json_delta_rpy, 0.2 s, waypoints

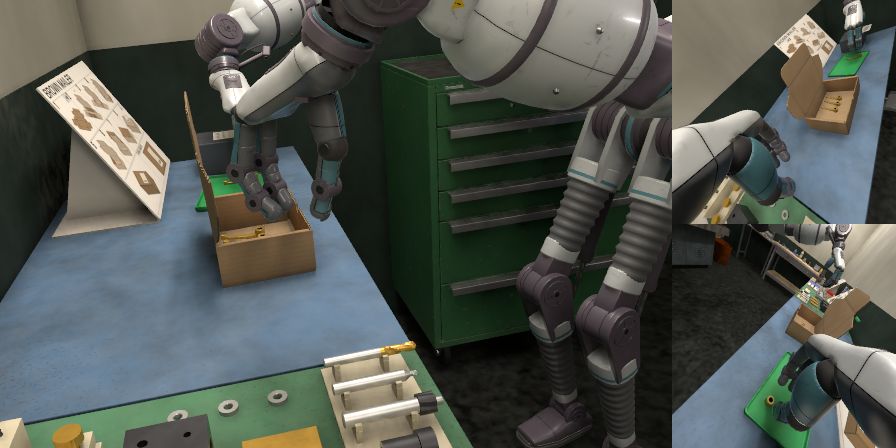R 714 -291 919, 1 0 -100, 19 98 0, 27, tips 21 34 153, 30 82 154, 6 82 154. L 839 355 1031, -1 0 -100, -64 77 1, 27, tips 21 -34 153, 30 -82 154, 6 -82 155. Base. Camera 1034 920 1243, -36 -85 -38, -91 41 -9

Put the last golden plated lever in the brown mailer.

{"right": {"position": {"x": -8.9, "y": 0.5, "z": -37.6}, "thumb": {"thumb_x": 0.2, "thumb_y": 0.6, "thumb_z": 0.0}, "index": {"index_x": 0.0, "index_y": -0.4, "index_z": 0.1}}, "left": {"position": {"x": -0.1, "y": 0.2, "z": -1.0}, "grip": 0.22, "thumb": {"thumb_x": -0.4, "thumb_y": -0.9, "thumb_z": -1.0}, "index": {"index_x": -0.1, "index_y": 0.3, "index_z": 0.0}, "middle": {"middle_x": 0.0, "middle_y": -0.9, "middle_z": -0.8}}, "base": {"forward": -0.1, "left": 0.5, "turn_left": 0.0}}
